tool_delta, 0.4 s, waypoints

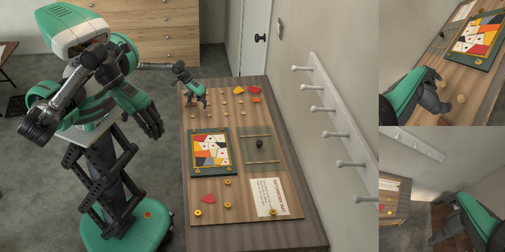R -152 680 784, 0 100 0, 88 0 -47, 96, tips 15 -12 123, 21 106 124, 4 106 125, -13 107 122, -28 104 102. L -2 1228 1557, 0 100 0, -90 0 44, 43, tips 15 -7 124, 15 -86 125, 6 -43 74, -10 -40 66, -21 -39 59. Base. Camera 1319, -2 66 75, 100 4 0

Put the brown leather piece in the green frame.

R500500500 L433569518499499464501t500500500i500500500m500500499r500500499l500500500 B500500500
